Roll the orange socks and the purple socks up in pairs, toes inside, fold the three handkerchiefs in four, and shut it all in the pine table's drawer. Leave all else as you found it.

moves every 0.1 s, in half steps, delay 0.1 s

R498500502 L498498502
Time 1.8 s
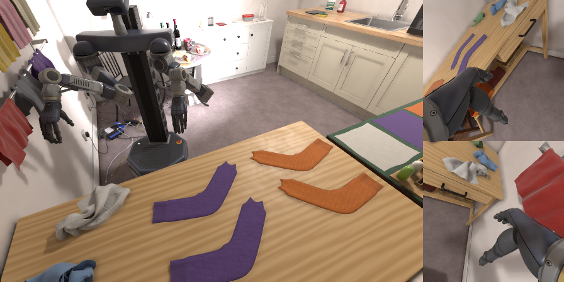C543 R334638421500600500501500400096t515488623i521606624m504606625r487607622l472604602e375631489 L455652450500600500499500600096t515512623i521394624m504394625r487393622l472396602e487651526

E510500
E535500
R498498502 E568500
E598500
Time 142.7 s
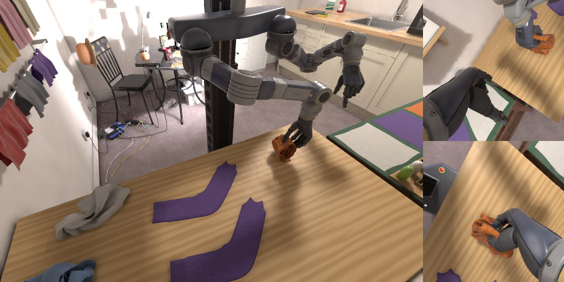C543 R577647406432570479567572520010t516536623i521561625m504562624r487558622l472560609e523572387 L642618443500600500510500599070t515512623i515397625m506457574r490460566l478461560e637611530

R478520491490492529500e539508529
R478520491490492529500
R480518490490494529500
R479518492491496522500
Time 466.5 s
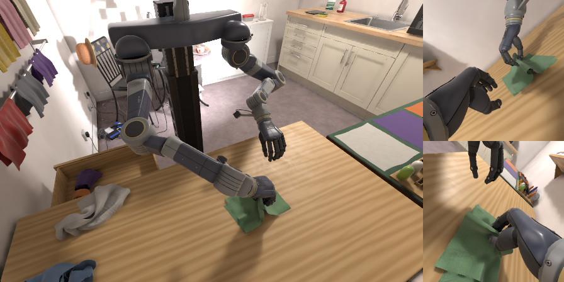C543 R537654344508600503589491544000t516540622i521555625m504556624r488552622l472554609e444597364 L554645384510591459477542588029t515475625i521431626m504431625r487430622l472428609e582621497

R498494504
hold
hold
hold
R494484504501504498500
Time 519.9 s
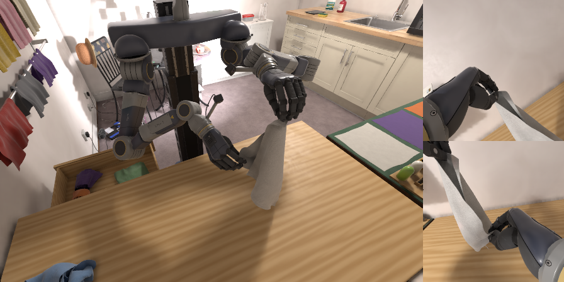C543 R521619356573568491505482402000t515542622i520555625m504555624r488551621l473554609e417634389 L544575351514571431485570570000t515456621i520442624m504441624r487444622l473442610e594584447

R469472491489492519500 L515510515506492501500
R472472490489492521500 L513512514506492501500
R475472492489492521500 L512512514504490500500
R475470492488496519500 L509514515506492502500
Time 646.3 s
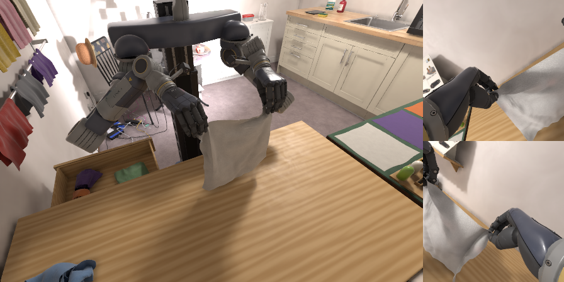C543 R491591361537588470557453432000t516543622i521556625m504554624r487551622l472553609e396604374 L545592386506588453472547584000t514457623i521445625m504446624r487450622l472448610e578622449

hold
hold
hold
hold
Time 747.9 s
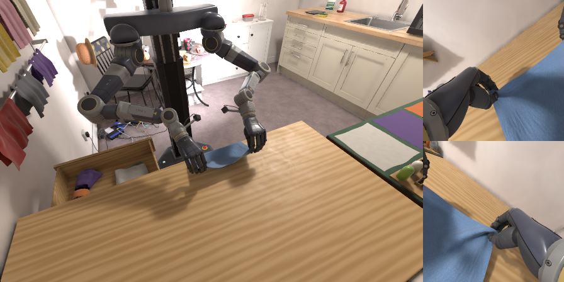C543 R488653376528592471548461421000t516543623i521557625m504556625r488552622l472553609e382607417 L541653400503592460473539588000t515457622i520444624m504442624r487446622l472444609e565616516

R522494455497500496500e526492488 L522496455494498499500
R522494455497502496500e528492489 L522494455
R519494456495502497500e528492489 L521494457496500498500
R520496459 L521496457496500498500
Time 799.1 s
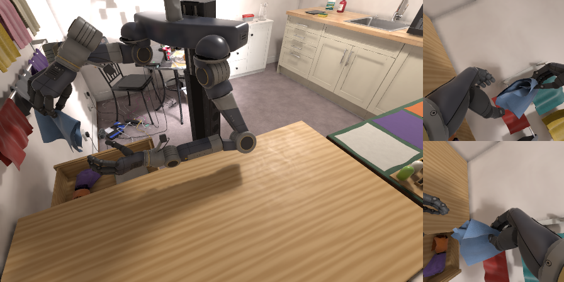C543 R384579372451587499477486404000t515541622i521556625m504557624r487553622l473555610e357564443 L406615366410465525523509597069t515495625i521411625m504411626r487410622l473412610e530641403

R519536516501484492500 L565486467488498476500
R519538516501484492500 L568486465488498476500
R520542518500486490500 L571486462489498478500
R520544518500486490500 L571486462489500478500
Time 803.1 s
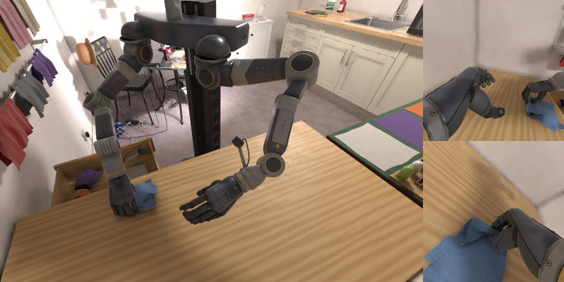C543 R428663339506599488540487410000t515541622i521556625m504557624r487553622l473555610e376613437 L484626325422562513543537582069t515495625i521411625m504411626r487410622l473412610e567564395

hold
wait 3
L498498504
hold
hold
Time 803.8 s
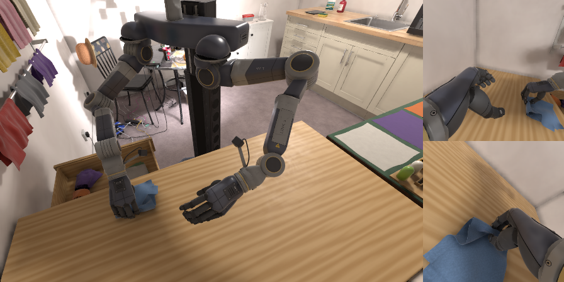C543 R428663339505599488540486410000t515541622i521557625m504557624r487553622l473555610e376613437 L484626325422562513543537582069t515495625i521411625m504411626r487410622l473412610e567564395

L500498503499500498500
hold
hold
R500498500
hold
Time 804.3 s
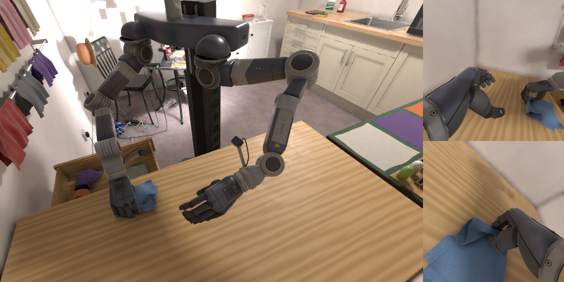C543 R428663339505599488540486410000t515541622i521557625m504557624r487553622l473555610e376613437 L484626325423562512543537582069t515495625i521411625m504411626r487410622l473412610e567564395

Rt500502500i500497499m500499500r500502500l500502500
Rt500495501i500502500m500503501r500506500l500506500
Rt500491502i500505501m500505501r500508499l500505499
R501498502t500490502i500506501r500507500l500506500
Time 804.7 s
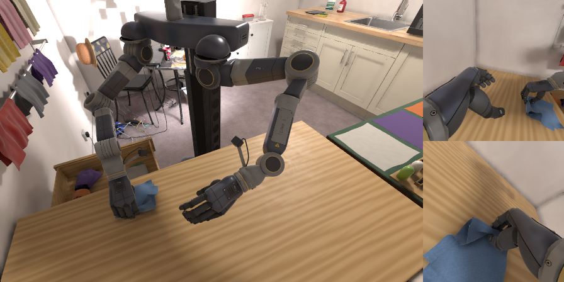C543 R428663338505599488540487410001t515541623i521556625m504557625r487555622l473557610e377613437 L484626325423562512543537582069t515495625i521411625m504411626r487410622l473412610e567564395

Rt500494501l500505500
Rt500495500i500504500m500503500r500505500l500507500
Rt500497500
hold
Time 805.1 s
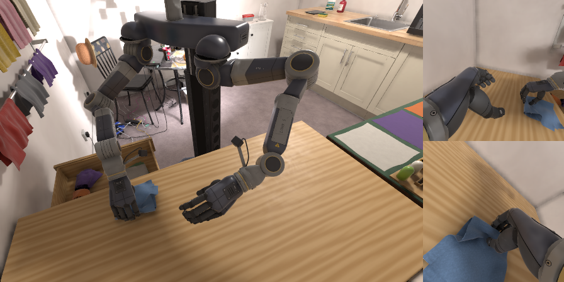C543 R429663338505599488540486410016t515531624i521563626m504562625r487562622l473564609e377612436 L484626325423562512543537582069t515495625i521411625m504411626r487410622l473412610e567564395

hold
R500498500t500498500i500501500m500502500r500501500l500501500
R502496496r500501500l500501500
R504492492t500497500i500503500m500503500r500503500l500503500
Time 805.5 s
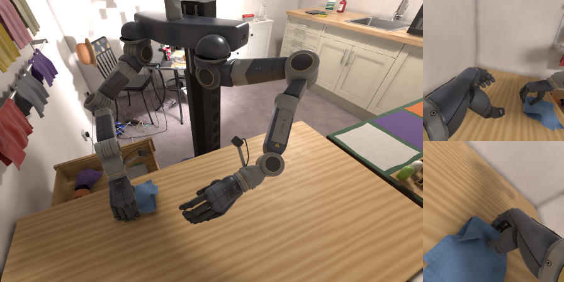C543 R429663338505599488540487410021t515529624i521565625m504565625r487566621l473568609e377612436 L484626325423562512543537582069t515495625i521411625m504411626r487410622l473412610e567564395

R503488490r500502500l500502500
R503486490t500497500i500503500m500503500r500503500l500503500
R501478492500508500500
R497470492503516500500t500497500i500503500m500503500r500503500l500503500
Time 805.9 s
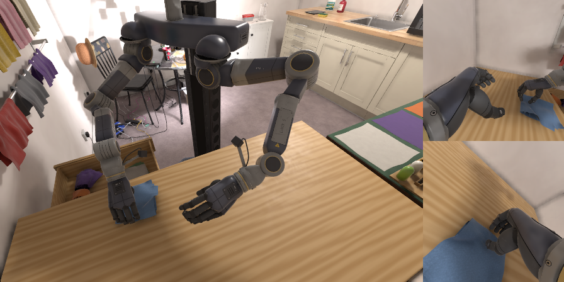C543 R430661335505599488540487409027t515526624i521568625m504568625r487569621l473570609e378611434 L484626325423562512543537582069t515495625i521411625m504411626r487410622l473412610e567564395

R493468493504518502500
R491470494504518502500t500497500i500503500m500503500r500503500l500503500
R489476495503524500500
R487484495503532500500t500497500i500503500m500503500r500503500l500503500
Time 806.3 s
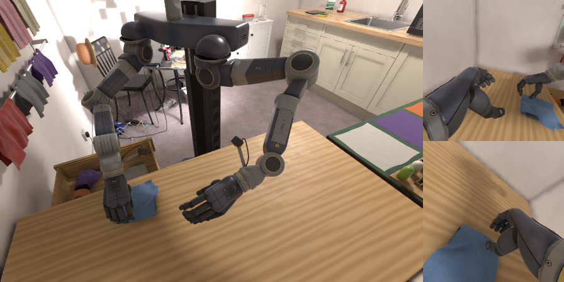C543 R428654333503599490526490404033t515523624i521571625m504571625r487572621l473573609e379607432 L484626325423562512543537582069t515495625i521411625m504411626r487410622l473412610e567564395

R482490495503534500500e506486488
R479490495503534500500t500496500i500503500m500503500r500503500l500503500
R478490496504534499500t500497500
R478492496504534499500t500496500i500503500m500503500r500503500l500503500
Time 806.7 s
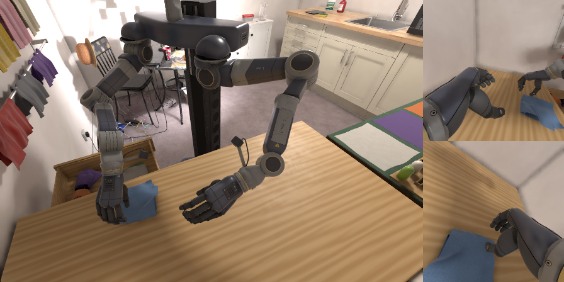C543 R424652332501600492501492400039t515520624i521574626m504574625r487575621l472577609e380605429 L484626325423562513543537582069t515495625i521411625m504411626r487410622l473412610e567564395

R478492496503534500500
R480492497503532500500t500497500i500503500m500503500r500503500l500503500
R480492497503532500500
R483494497503532500500
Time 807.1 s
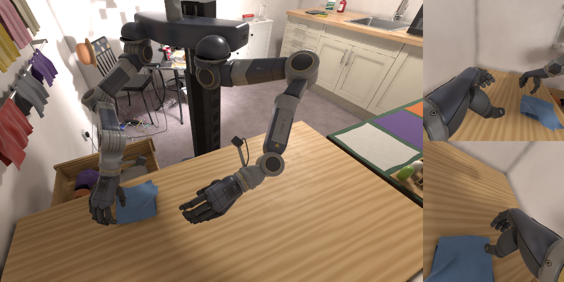C543 R419651331499600495476495403046t514516624i521577626m504577625r487578621l472580609e383603427 L484626325423562512543537582069t515495625i521411625m504411626r487410622l473412610e567564395

R490496500503520500500
hold
hold
hold
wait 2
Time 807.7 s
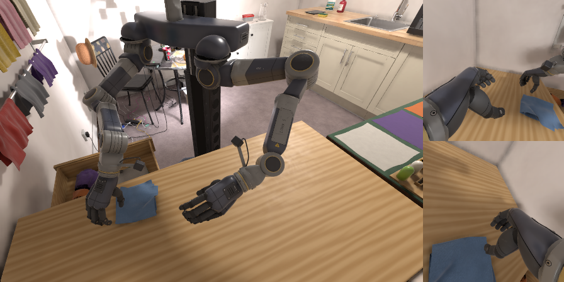C543 R417650330499600497464496407047t514516624i521578626m504578625r487579621l472580609e386602425 L484626325423562513543537582069t515495625i521411625m504411626r487410622l473412610e567564395

hold
R498498504
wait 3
R494508499502504499500t501504500i500498500m500499500r500498500l500498500
R490518497502510499500t501508499i500496499m500498499r500496500l500496500e513494491
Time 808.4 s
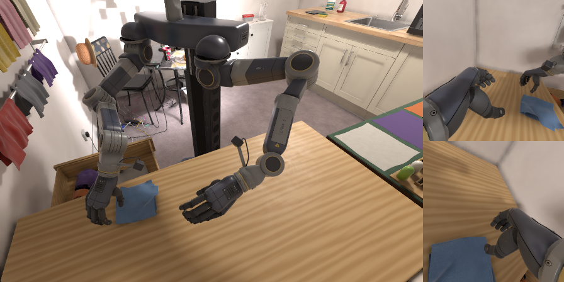C543 R417650330499600497464496407047t514516624i521578626m504578625r487579621l472580609e386602425 L484626325423562512543537582069t515495625i521411625m504411626r487410622l473412610e567564395

R488522494502510499500t500502500i500499500m500499500l500497500
R488522494502510499500t500504500i500498500m500498500r500496500l500496500
R489524495503512498500t500500501i500498501m500497501
R493522497503510500500t500501500i500499500m500499500
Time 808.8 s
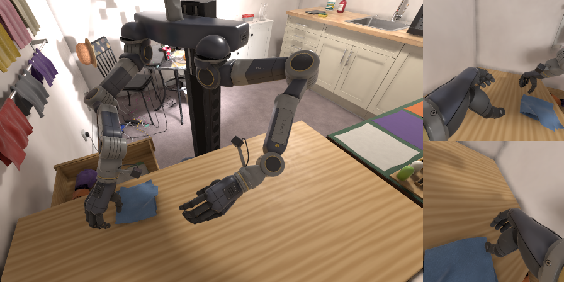C543 R415655329500600499458499409041t515520624i521576625m504577625r487575621l472577609e388602424 L484626325423562512543537582069t515495625i521411625m504411626r487410622l473412610e567564395

R497520500t500506499i500496499m500498499
R498520501500502500500t500501500i500498500m500499500
R500520503t500505500i500496500m500498500
R501520504t500497501i500500501
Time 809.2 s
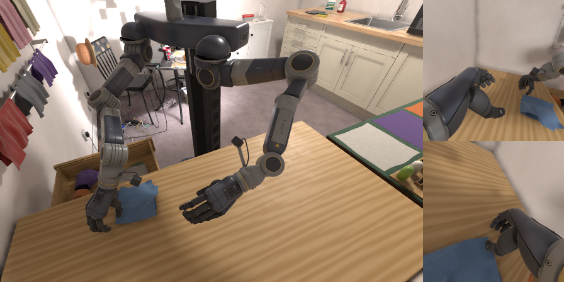C543 R414660328500600500453500412034t515524624i521572625m504574625r487573621l472575609e392603423 L484626325423562512543537582069t515495625i521411625m504411626r487410622l473412610e567564395

R500518503i500501500
R500514503t500498500i499500500m500498500r500498500l500499500
Ri500499500
R499502506t500502500i500497500m500496500r500497500l500497500
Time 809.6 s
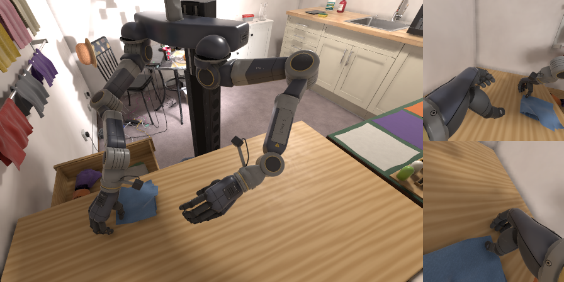C543 R414664328500600500453500412035t515523624i521572626m504573625r487573621l472575609e393604423 L484626325423562513543537582069t515495625i521411625m504411626r487410622l473412610e567564395

R500502507498500501500t500504500m501500500r500495500l500494500
Rt500502500i500497500m500497500r500497500l500497500
Rt500502500m500499500r500494500l500494500
R499502506t500506499i500495499m500497500
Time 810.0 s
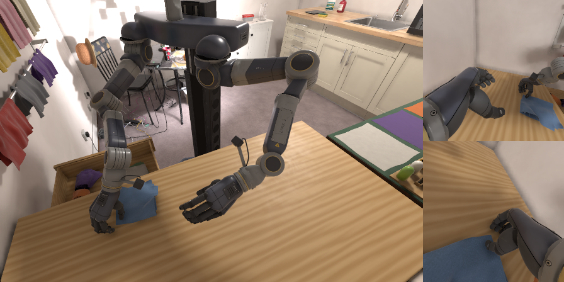C543 R414664328499600500453499412029t515525624i521569626m504570625r487568621l472570609e393605424 L484626325423562512543537582069t515495625i521411625m504411626r487410622l473412610e567564395

Rt499500500i500499500m501500500r500498500l500498500
R499502506498500501500t500504499i500497499m500499499r500498500l500498500
Rt500501500i500499500m500497500r500501500l500501500
R500502507m500499500r500498500l500498500
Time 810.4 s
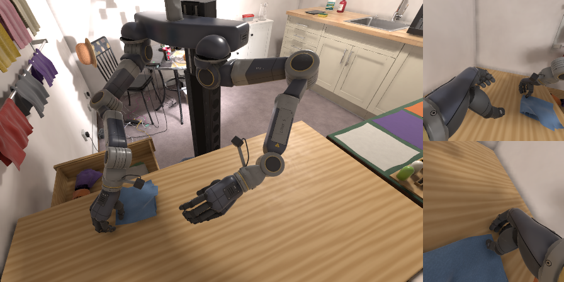C543 R414664329499600499453499411025t515527624i521566625m505568625r487564621l472566609e392605424 L484626325423562512543537582069t515495625i521411625m504411626r487410622l473412610e567564395

Rt500505499i500498500m500499500
R501500504t500502500i500496500m500496500r500497500l500497500
R501500504498500501500t500502501
R502500506t500501501i500496500m500496500r500498500l500498500
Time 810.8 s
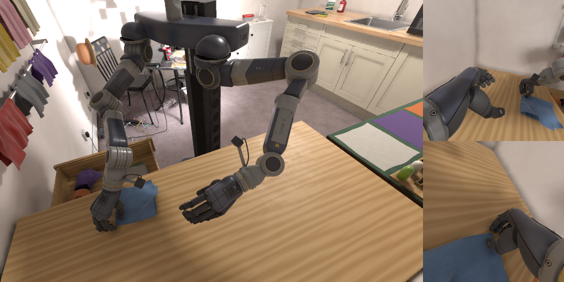C543 R414665329499600499453499412019t515531623i521563625m504566625r487562621l472564609e392605424 L484626325423562512543537582069t515495625i521411625m504411626r487410622l473412610e567564395

Rt500502500m500496500r500498500
R501502504t500503500i500497500m500496500r500497500l501497500
R501502504497500500500t500503500m500496500
R502502506i500497500m500496500r500497500l500497500
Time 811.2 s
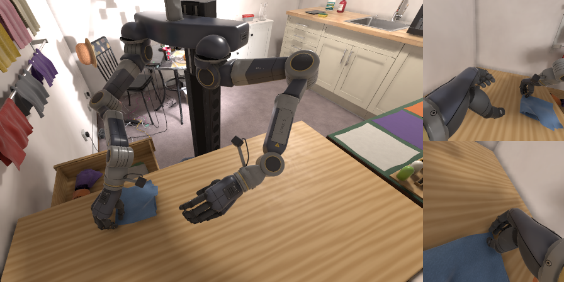C543 R415664330498600498453498412012t515533624i521559625m504560625r487560622l472562609e391606424 L484626325423562512543537582069t515495625i521411625m504411626r487410622l473412610e567564395

R499502506t500503500l500498500
R499502506t500503500i500496500m500496500r500495500l500495500
Rt500503500i500496500m500495500r500495500l500495500
Rt500504500i500496500r500495500l500495500
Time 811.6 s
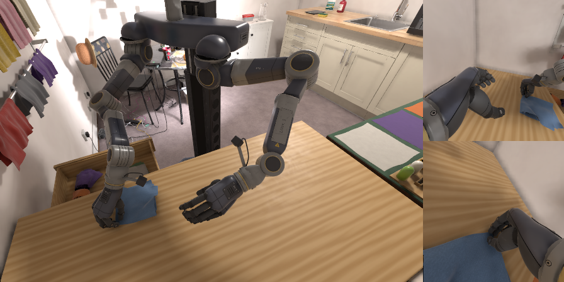C543 R415664330499600497454497412005t515536624i521556625m504556625r487556622l472558609e390606425 L484626325423562512543537582069t515495625i521411625m504411626r487410622l473412610e567564395

R498502504498500501500i500496500m500495500r500495500l500495500
Rt500504500i500496500m500495500r500495500l500495500
Rt500504500i500495499m500494499r500496500l500496500
R500502503t500504500i500495499m500495499
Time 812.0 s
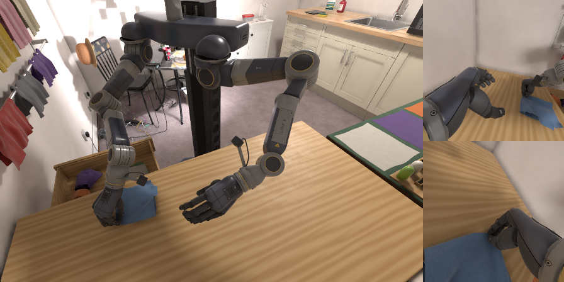C543 R415664330498600497454496412000t515539624i521551626m504551626r487550622l472551609e390606425 L484626325423562512543537582069t515495625i521411625m504411626r487410622l473412610e567564395

Rt500505500
Rt500506500
Rt500507500
Rt501505498i499498499
